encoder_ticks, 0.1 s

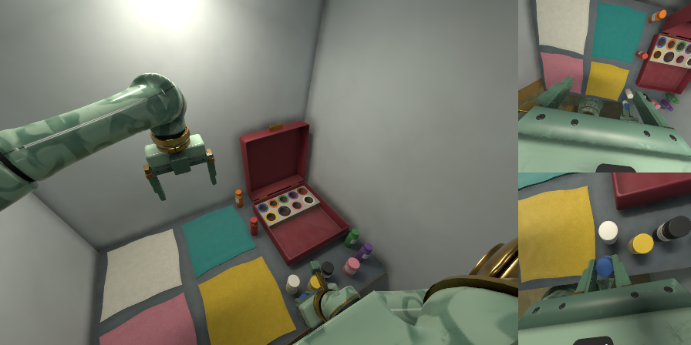R joints -15 53 -50 126 13 -72 86, 211 -236 106, 42 5 -91, 8 -100 -2, 27. L joints 92 3 -84 72 128 -117 108, 474 -27 425, 0 0 -100, 0 -100 0, 110. Torso joints 519. Camera 97 -37 768, 68 -32 -66, -43 -90 0
1878,2655,1476,3487,2199,1232,3030,27,3090,2082,1087,2862,3502,714,3275,110,519

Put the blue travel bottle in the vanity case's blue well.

1873,2679,1498,3554,2246,1173,3038,23,3089,2082,1087,2862,3502,714,3275,110,519
